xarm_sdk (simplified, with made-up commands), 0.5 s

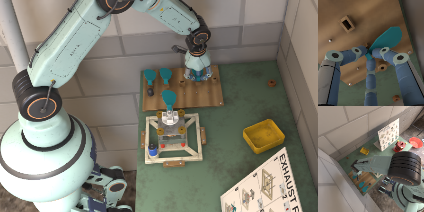R 504 144 40, 5 15 -99, 96 26 9, 13, tips 0 -18 147, 8 7 146, -14 8 147. Base. Camera 215 -779 1035, 8 64 -77, 96 -25 -10
arm.set_servo_cartesian([504.1, 143.6, 40.3, 174.7, -7.6, 105.8])
arm.set_gripper_position(80)
arm.move_thumb(0.0, -17.7, 146.6)
arm.move_index(8.2, 6.8, 146.3)
arm.move_middle(-13.5, 7.9, 146.7)
base.move(0.0, 0.0, 0.0)

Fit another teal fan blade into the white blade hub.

arm.set_servo_cartesian([503.2, 143.2, 38.3, 174.9, -7.5, 105.9])
arm.set_gripper_position(0)
arm.move_thumb(0.0, -3.7, 139.2)
arm.move_index(-4.4, -1.7, 137.7)
arm.move_middle(3.3, -3.5, 136.1)
base.move(0.0, 0.1, 0.0)
